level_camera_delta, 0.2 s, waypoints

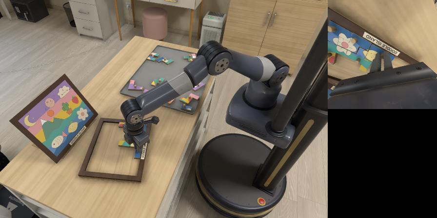R -109 805 544, 0 100 0, 67 0 -75, 11. Base. Camera 1645, 0 72 69, 100 0 0

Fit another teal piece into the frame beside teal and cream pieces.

R500502500500500500490 B500500500
